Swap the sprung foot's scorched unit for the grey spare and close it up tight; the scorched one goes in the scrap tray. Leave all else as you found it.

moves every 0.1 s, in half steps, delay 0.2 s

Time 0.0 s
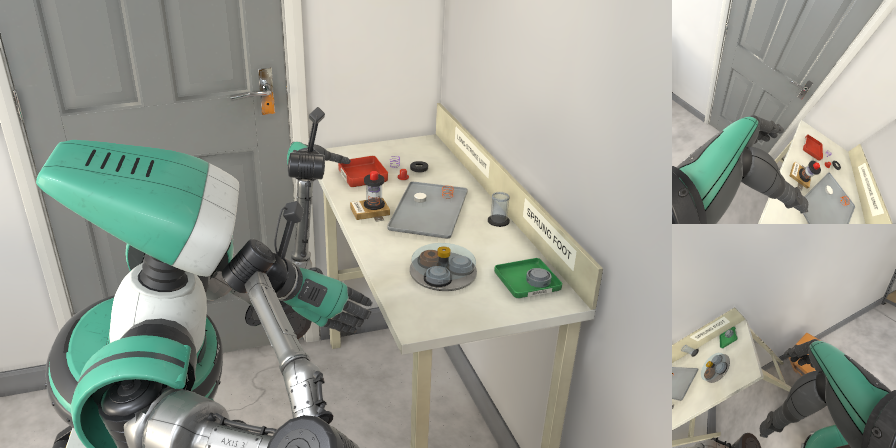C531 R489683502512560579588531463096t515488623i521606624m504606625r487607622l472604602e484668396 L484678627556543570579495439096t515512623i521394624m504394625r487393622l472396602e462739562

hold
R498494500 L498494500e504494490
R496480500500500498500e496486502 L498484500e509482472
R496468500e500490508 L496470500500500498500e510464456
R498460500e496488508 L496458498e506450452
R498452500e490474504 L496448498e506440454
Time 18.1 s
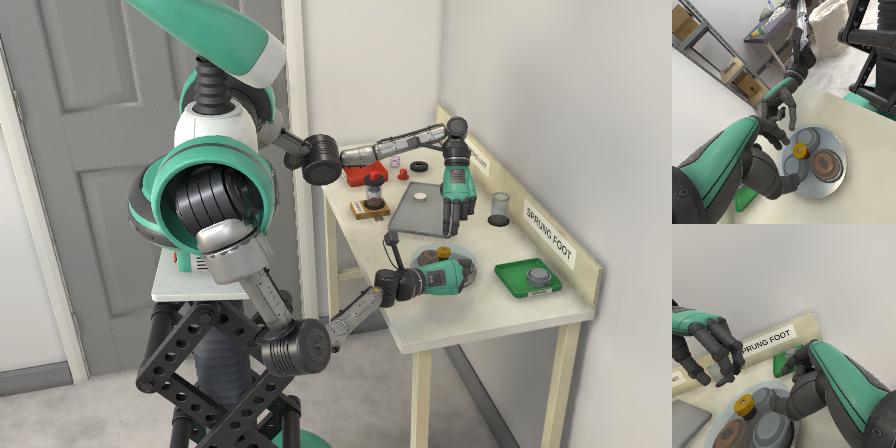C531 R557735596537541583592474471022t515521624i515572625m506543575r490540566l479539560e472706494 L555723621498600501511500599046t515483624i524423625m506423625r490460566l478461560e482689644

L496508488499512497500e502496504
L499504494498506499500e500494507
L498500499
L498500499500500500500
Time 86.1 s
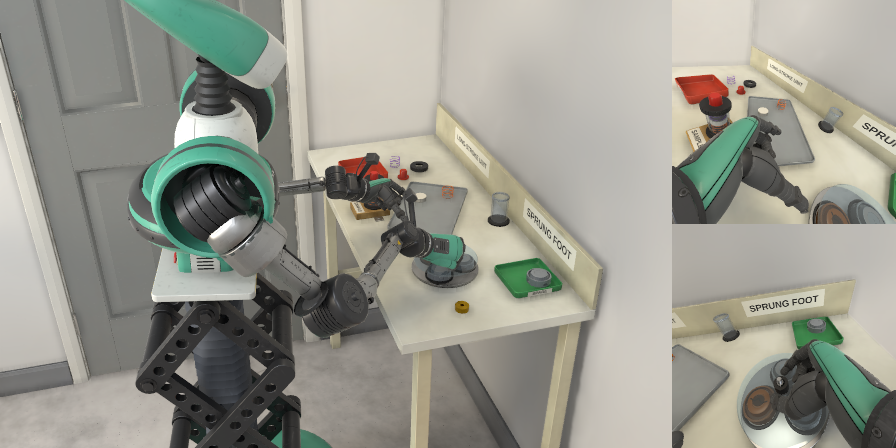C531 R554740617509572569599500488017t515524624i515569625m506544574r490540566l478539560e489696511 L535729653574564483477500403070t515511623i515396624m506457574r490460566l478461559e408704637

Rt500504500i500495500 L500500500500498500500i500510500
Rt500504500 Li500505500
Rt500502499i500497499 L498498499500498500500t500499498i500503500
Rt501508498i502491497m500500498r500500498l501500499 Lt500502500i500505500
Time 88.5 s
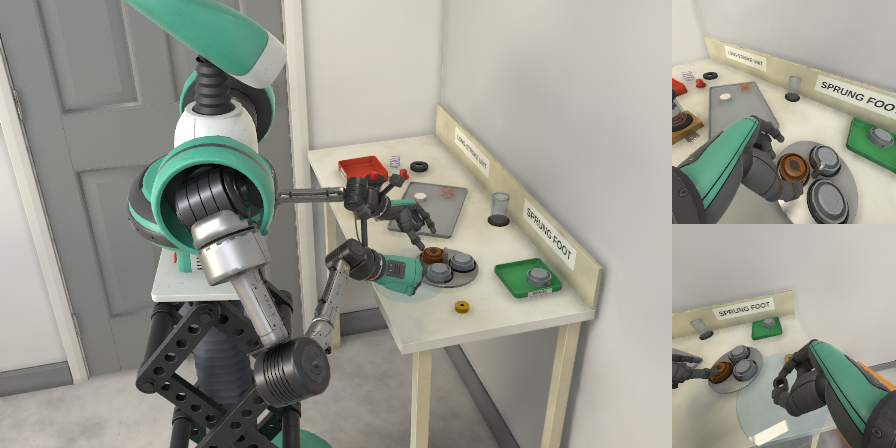C531 R528728577517572567597499476008t516530624i516562625m507545563r490543556l478542551e472698470 L544735629558576471455500411046t515494625i515412625m506457574r490460566l479461560e422706642

hold
L508512496t500498500i500502500
L515524491
L515532491t500493500i500508500m500500498r500500498l500500499
L513532494t500498500i500502500m500499500r499500500l500501500
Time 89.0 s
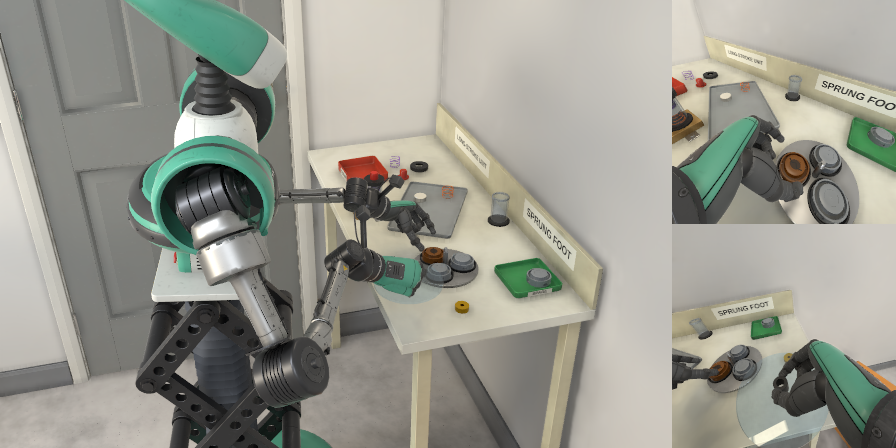C531 R528729577517572567597500476008t516530624i516562625m507545563r490543556l478542551e472698470 L545736629558576471455500411045t515494625i515412625m506457574r490460566l479461560e422706642

L507528497t500495500i500506500m500500499r500500499l500500499
L502520497t500501500i500498500m500500501r500500501l500500501
L501510498
L500504500
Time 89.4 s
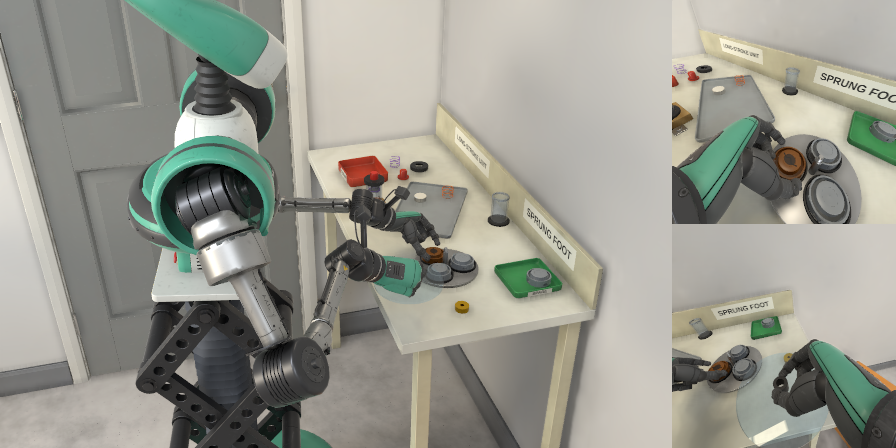C531 R528729577517572567597500476008t516530624i516562625m507545563r490543556l478542551e472698470 L547743628558576471455500411039t515490625i515417626m506456574r490460566l479461559e425708639

hold
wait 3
L500500500
Le503498509
Re507494497
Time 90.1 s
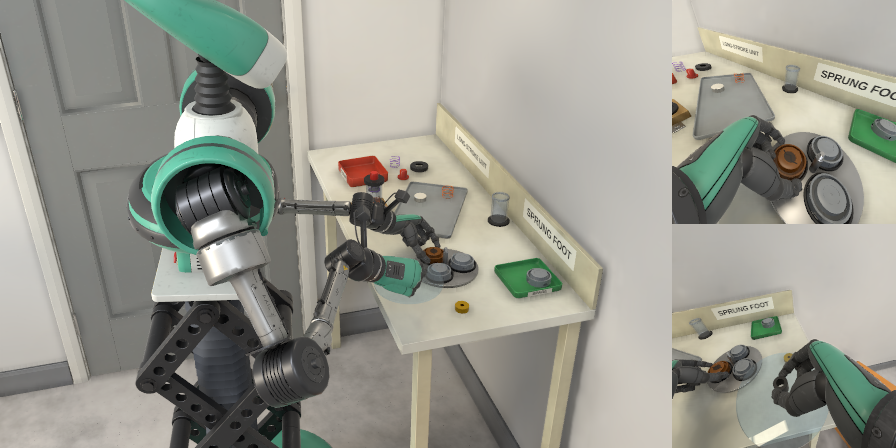C531 R528729577517572567597500476008t516530624i516562625m507545563r490543556l478542551e472698470 L547744628558576471455500411040t515491625i515415626m506456574r490460566l478461560e425708638

hold
hold
Lt500498500i500502500
Lt500496500i500505500
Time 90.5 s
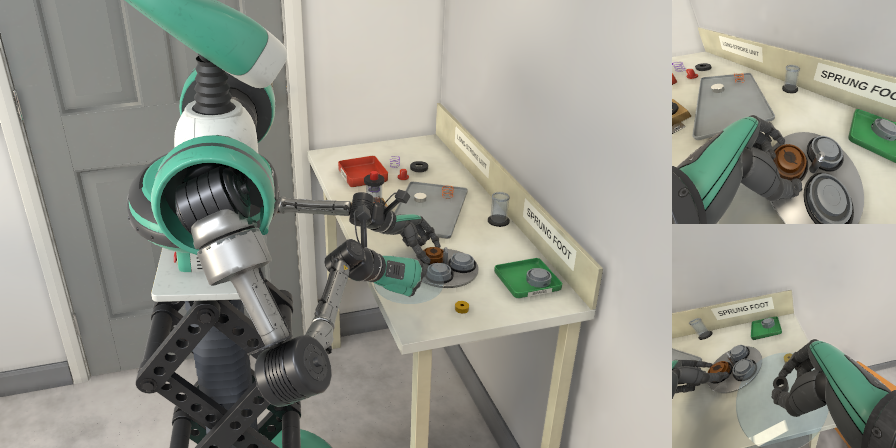C531 R528729577517572567597500476008t516530624i516562625m507545563r490543556l478542551e473697469 L548744628558576471455500411040t515491625i515415626m506456574r490460566l478461560e425708639

L501498498
L501498498500498500500t500496500i500505500
L501498498500500500500t500497500i500505500
Lt500501500i500501500
L500498500500502500500t500495499i500505499m500500499r500500499l501500499
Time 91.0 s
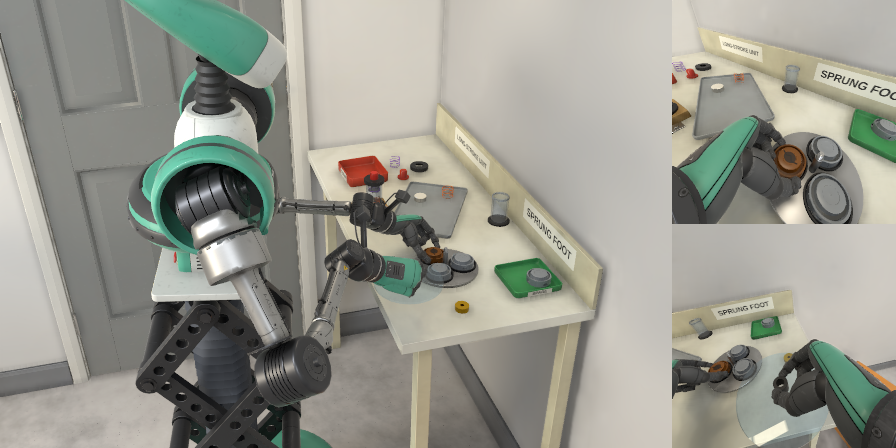C531 R528729577517572567597500476008t516530624i516562625m507545563r490543556l478542551e473697469 L548744627558576471455500410034t515487625i515420626m506456574r490460566l478461560e425708639

Lt501489499i501511499m500500497r500500497l501500497
L500496500t501486498i501514498
L500490500m500500497r500500497l501500497
L500478500t501484498i502515498m500500497r500500497l501500497
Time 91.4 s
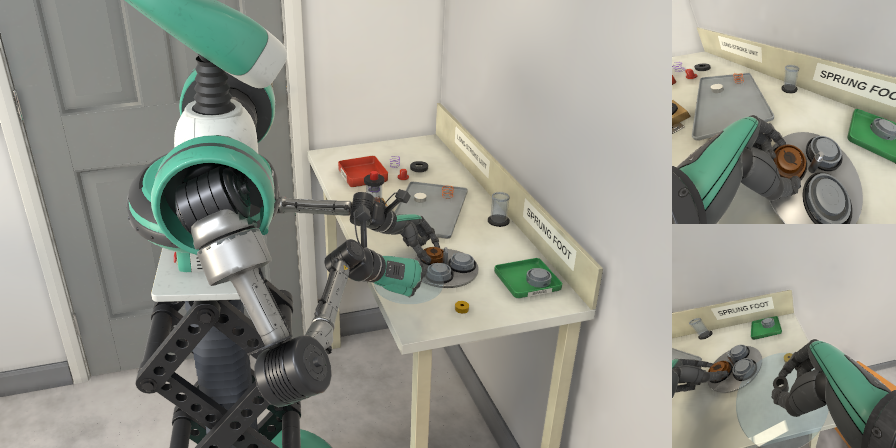C531 R528729577517572567597500476008t516530624i516562625m507545563r490543556l478542551e473697469 L548744627557576471454500411033t515487624i515421625m506456573r490460565l479461559e425708639

L499464502m500500497
L497446512500498500500m500500497r500500497l500500498
L493430524500496500500m500500497r500500497l500500498
L489420543500492500500
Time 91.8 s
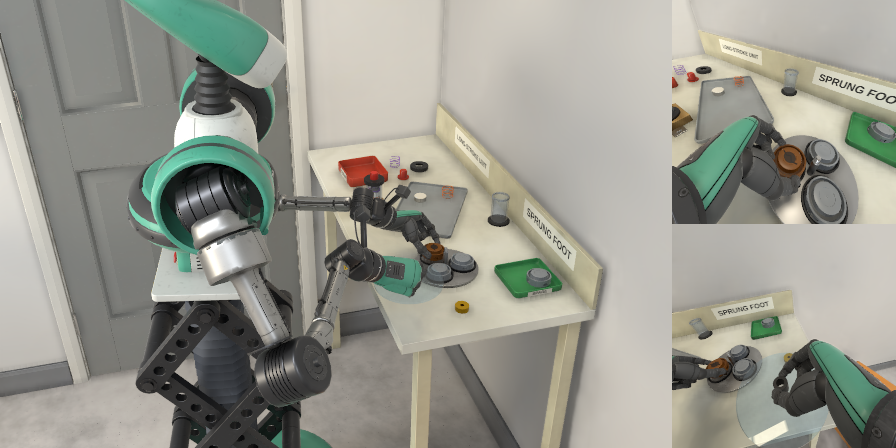C531 R528729577517572567597500476008t516530624i516562625m507545563r490543556l478542551e473697469 L548740627558576471455500411032t515486624i516422625m506456569r490460561l479461555e425707640

L481414562500490500500t501485498m500500497r500499497l500499498e495484537
L474418583500488500500e487478544
L471424598500486500500e481474543
L468434611500486500500m500499498r499499499l500499499e476472537
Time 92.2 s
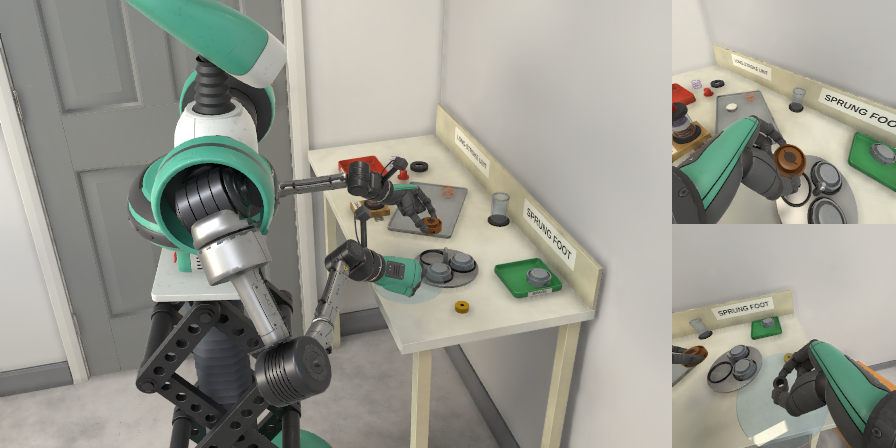C531 R528729577517572567597500476008t516530624i516562625m507545563r490543556l478542551e473697469 L545724636559576474459500409032t515486624i516422625m506456566r490460558l479460553e424705645

L464444616500486500500e471472533
L461458621500484500500e470474528
L462466623502484501500r500498499l500499499e470476521
L461478628502486501500e471478515
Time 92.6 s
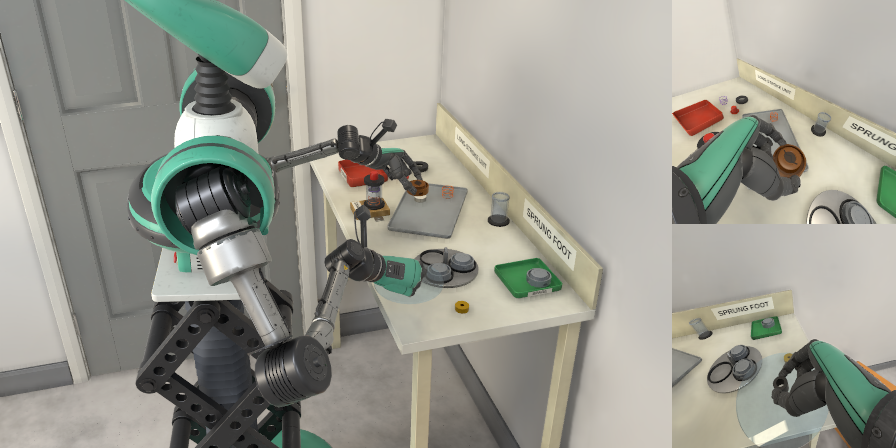C531 R528729577517572567597500476008t516530624i516562625m507545563r490543556l478542551e473697469 L539711658561576479468500405032t515486624i516422625m506455563r490459557l478459552e419700653

L461488628500486500500e475482512
R498500499 L460502627500484500500e477486509
L460510627501484498500e483488508
L461520625501484498500e488488507
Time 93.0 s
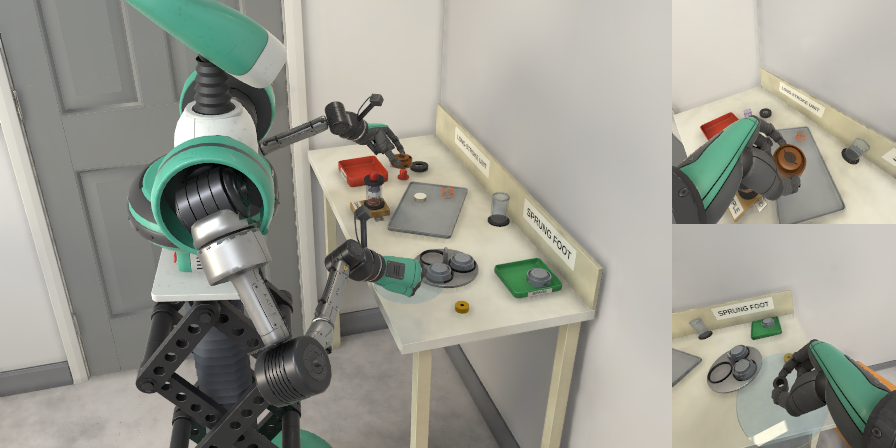C531 R528729577517572567597500476008t516530624i516562625m507545563r490543556l478542551e473697469 L530706687563577486479499402032t515486624i516422625m506455563r490457556l478458551e412694657

L460532622500484500500e494490508
L462542619502484501500e502494508
L463554614502484501500e509496508
L466566609502484501500e514500507
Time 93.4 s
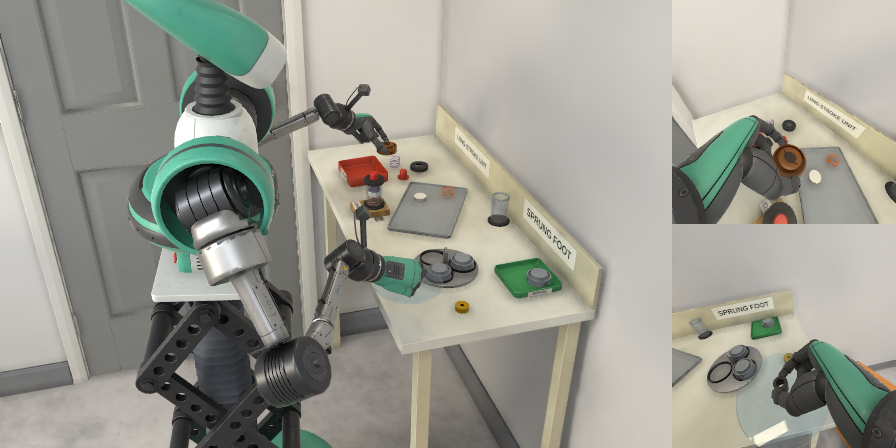C531 R528729577517572567597500476008t516530624i516562625m507545563r490543556l478542551e473697469 L523710710564576492488499401032t515486624i516422625m506455563r490457556l478458551e411692659

L467574601501484498500e521502509
L472578582500486500500
L480570563502488501500
L488552540502492501500
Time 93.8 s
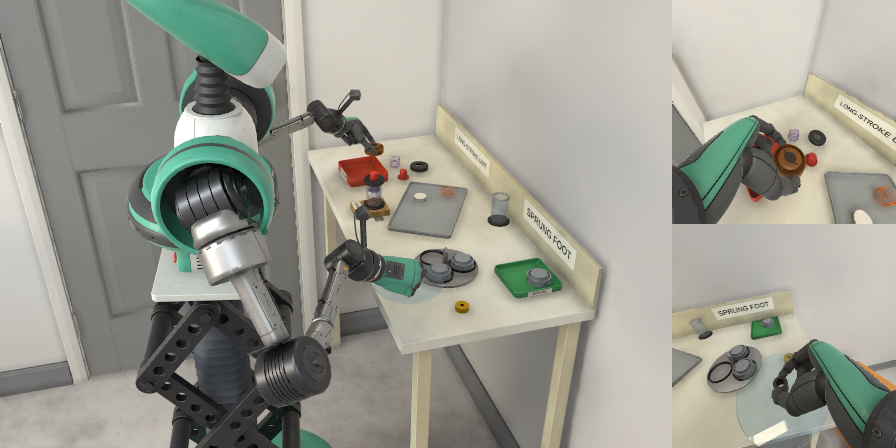C531 R528729577517572567597500476008t516530624i516562625m507545563r490543556l478542551e473697469 L516722733564577498498499400032t515486624i516422625m506455563r490457556l478458551e413692661

L493536522502494501500
L497520508
L499510502
hold
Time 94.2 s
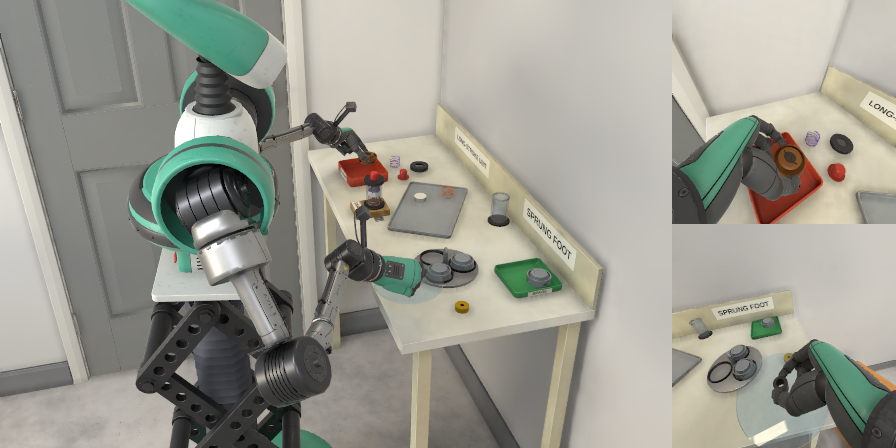C531 R528729577517572567597500476008t516530624i516562625m507545563r490543556l478542551e473697469 L513734743564577502504500400032t515486624i516422625m506455563r490457556l478458551e417693662

L500500500
hold
Lt502485498i500515498
hold
hold
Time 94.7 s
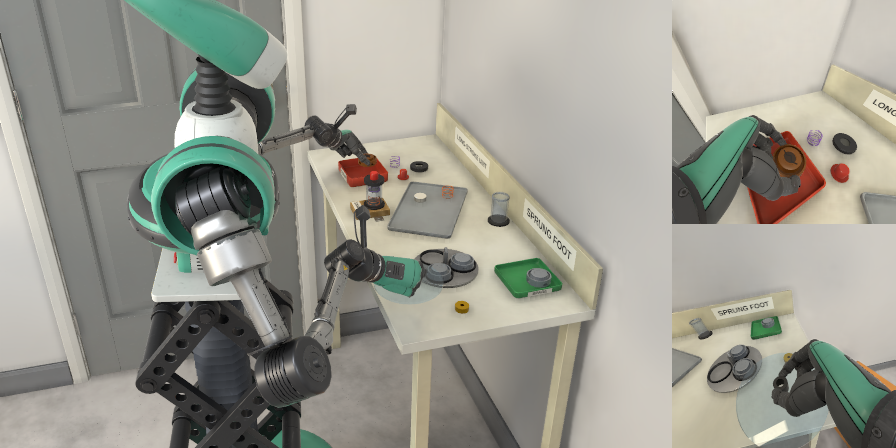C531 R528729577517572567597500476008t516530624i516562625m507545563r490543556l478542551e473697469 L513735743564577503505500400032t515486624i516422625m506455563r490457556l478458551e418693661

hold
hold
L506504502
L512510503
Rt504517495i501484495 L514518504
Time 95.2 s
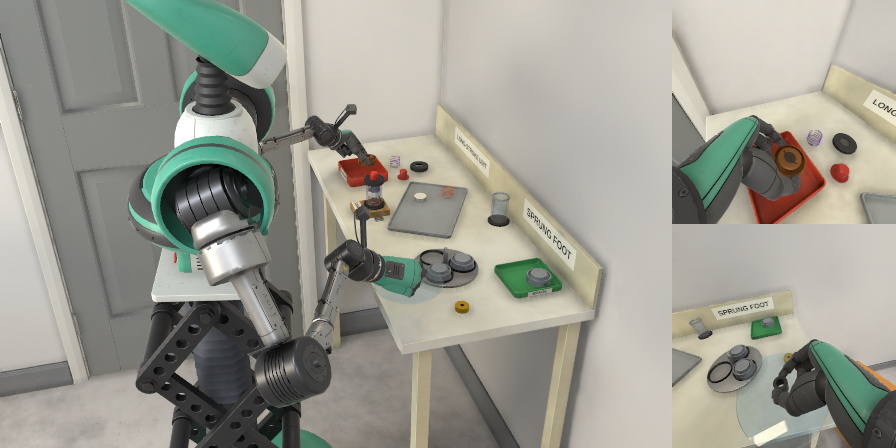C531 R528729577517572567597500476008t516530624i516562625m507545563r490543556l478542551e473697469 L513735743564577503505500400032t516486624i514422625m506455563r490457556l478458551e418693661

L512524503
L506530502
L502534501
Rt501515495 L500532500t499485498
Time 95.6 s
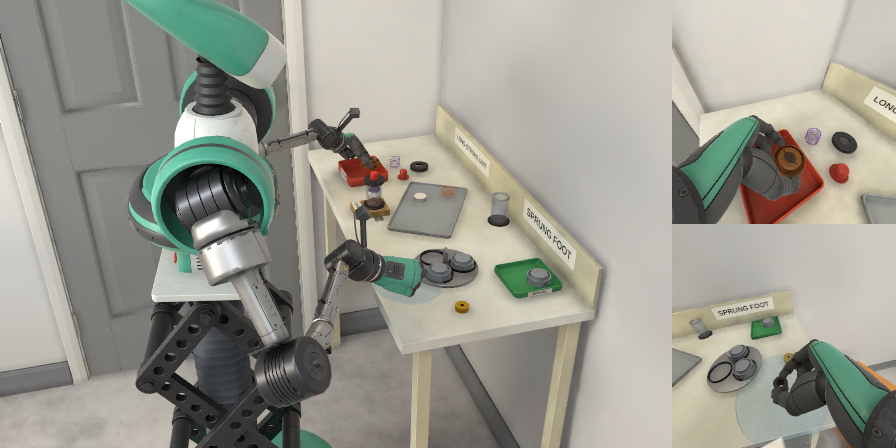C531 R528729577517572567597500476008t517531624i515563625m507545563r490543556l478542551e473697469 L515739744564577503505500400032t516486624i514422625m506455563r490457556l478458551e421694662

L498524499
L498516499
L500510500
L500506500
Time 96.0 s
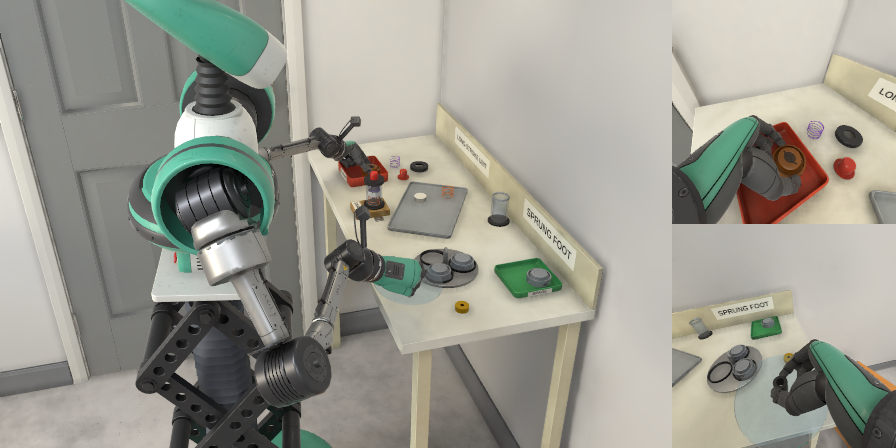C531 R528729577517572567597500476008t518531624i515563626m507545563r490543556l478542551e473697469 L515745744564577503505500400032t515486624i514422625m506455563r490457556l478458551e424695661

hold
hold
Rt500515495i503483494 Lt500492499i501508499
L498502499t499500500i500500501
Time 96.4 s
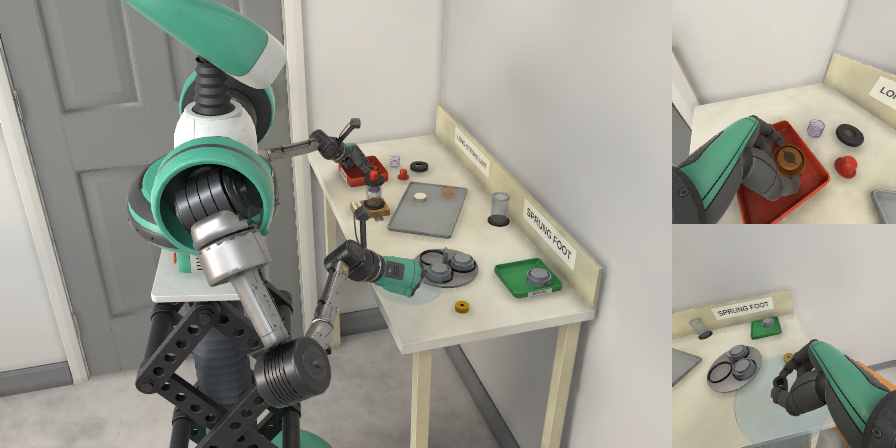C531 R528729577517572567597500476008t517531624i515563626m507545563r490543556l478542551e473697469 L516746744564577503505500400032t515486624i514422625m506455563r490457556l478458551e424696661

Lt500501500i500499500
L500500500t500502500i500498500
L500494500t500502500i500498499
L500484500t500503500i500498500
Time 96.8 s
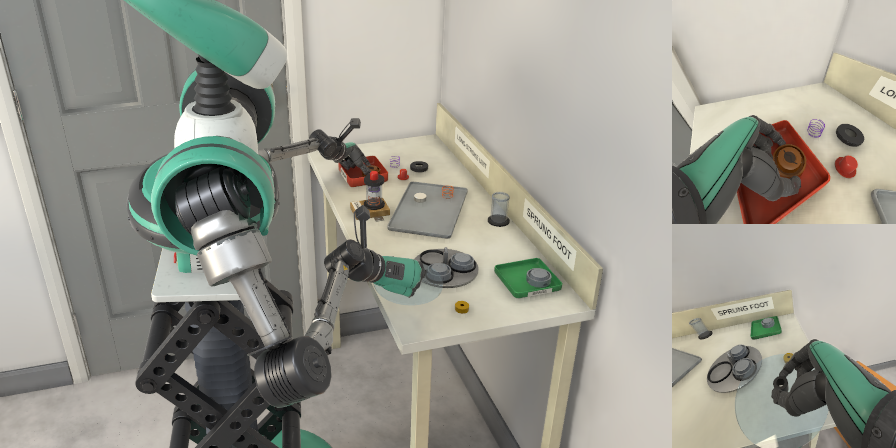C531 R528729577517572567597500476008t516531624i515563625m507545563r490543556l478542551e473697469 L515746744564577503505500400035t516487624i514420626m506455563r490457556l478458551e424696661

L499468497t500507500i500492500m500501504r500502503l500501503e486490507
L503452492500502500500m500502507r500503504
L512432479500506500500m500502508r500502506l501502506
L521416464500508500500m500500506l500501503
